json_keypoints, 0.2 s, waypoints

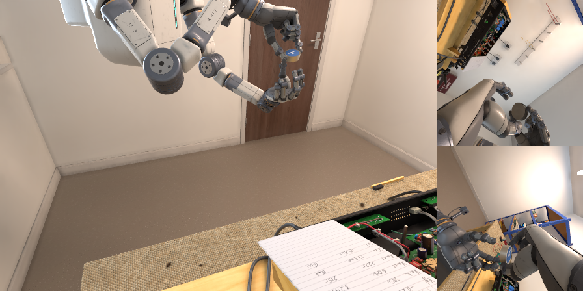R 485 27 403, 56 -12 -82, 53 81 24, 24, tips 15 20 124, 15 72 125, 6 45 63, -10 43 56, -22 41 51. L 486 35 360, 4 -31 95, -68 69 26, 58, tips 15 -10 124, 24 -83 125, 7 -83 125, -10 -41 66, -21 -39 59. Camera 632 -696 533, -39 76 -51, 89 45 -1
{"right": {"points": [417.5, 41.8, 501.0, 473.4, 9.6, 397.5, 496.4, 45.0, 408.0], "thumb": [15.2, 20.0, 124.2], "index": [14.7, 72.4, 125.4], "middle": [6.4, 44.9, 62.7], "ring": [-9.9, 43.1, 55.6], "little": [-21.8, 41.5, 50.8]}, "left": {"points": [481.3, 72.6, 245.8, 460.0, 61.5, 369.7, 513.0, 8.1, 349.5], "thumb": [15.3, -10.3, 124.2], "index": [23.6, -83.0, 125.3], "middle": [6.6, -83.3, 125.1], "ring": [-9.7, -40.5, 66.0], "little": [-21.3, -39.3, 59.4]}}

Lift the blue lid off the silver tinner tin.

{"right": {"points": [417.4, 41.1, 501.0, 477.4, 15.3, 399.3, 492.3, 38.4, 406.2], "thumb": [16.1, 34.0, 121.3], "index": [16.4, 58.5, 122.5], "ring": [-10.1, 43.4, 55.3], "little": [-21.1, 40.7, 51.4]}, "left": {"points": [481.3, 72.6, 246.9, 460.6, 60.8, 370.5, 512.3, 8.8, 350.8], "thumb": [15.3, -12.3, 124.3], "index": [23.6, -82.0, 125.3], "middle": [6.6, -82.3, 125.1], "ring": [-9.8, -40.6, 66.6], "little": [-21.2, -38.9, 60.2]}}
